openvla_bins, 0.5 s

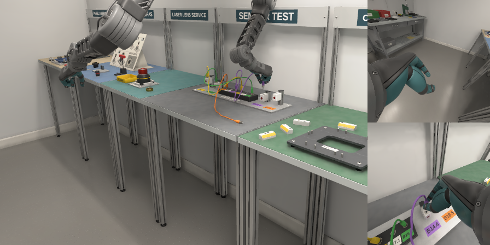R 385 -199 1738, 15 59 79, 98 2 -20, 0, tips 16 36 125, 16 58 127, 7 45 63, -11 44 55. L -449 -161 1511, 16 54 83, 98 -4 -17, 15, tips 15 -26 124, 15 -68 125, 7 -44 75, -10 -40 66. Base. Camera 539, -6 -94 -34

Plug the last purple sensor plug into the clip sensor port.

129 138 133 136 132 128 0 128 128 128 128 128 128 128 128 128 128 128 128 128 128 128 128 128 128 41 128 128 128 128 128 128 128 128 128 128 128 128 128 128 128
